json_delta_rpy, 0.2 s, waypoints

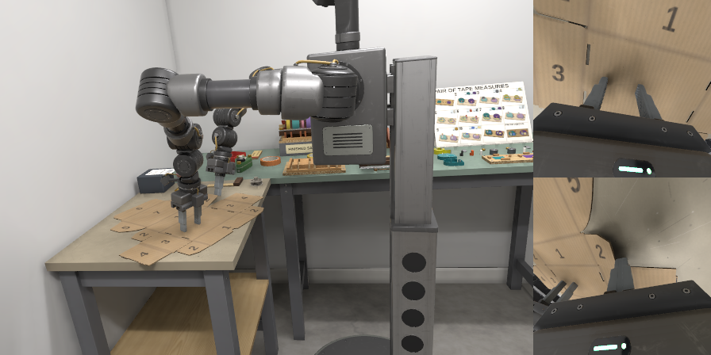R 549 -140 909, 12 36 -93, -31 -87 -38, 0. L 541 108 896, 17 -5 -98, -33 -94 0, 50. Base. Camera -28 1085 1365, 28 -91 -30, -96 -27 -10

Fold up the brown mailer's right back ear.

{"right": {"position": {"x": 8.2, "y": 20.8, "z": 17.6}, "rotation": {"roll": 2.6, "pitch": -0.9, "yaw": 0.1}}, "left": {"position": {"x": -1.1, "y": 0.0, "z": -9.1}, "rotation": {"roll": 0.0, "pitch": 0.4, "yaw": -0.1}, "grip": 0.46}, "base": {"forward": 0.2, "left": 0.0, "turn_left": 0.0}}
